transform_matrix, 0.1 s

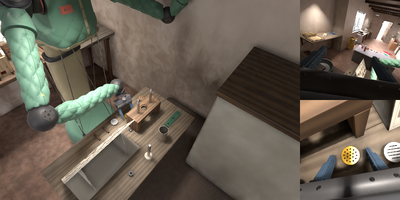R 562 -36 34, 53 -13 -84, -24 -97 0, 74. L 702 409 855, 41 -91 -7, -91 -42 0, 110. Camera 1096 -593 1084, -35 54 -76, 79 60 6
right matrix: 0.815 -0.242 0.526 0.562 -0.202 -0.970 -0.133 -0.036 0.543 0.002 -0.840 0.034; gripper: 0.074
left matrix: 0.025 -0.910 0.415 0.702 -0.066 -0.415 -0.907 0.409 0.998 -0.005 -0.070 0.855; gripper: 0.110

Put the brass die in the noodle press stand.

right matrix: 0.816 -0.241 0.526 0.568 -0.202 -0.971 -0.131 -0.037 0.542 0.001 -0.841 0.023
left matrix: 0.024 -0.910 0.415 0.702 -0.067 -0.415 -0.907 0.409 0.997 -0.007 -0.071 0.855
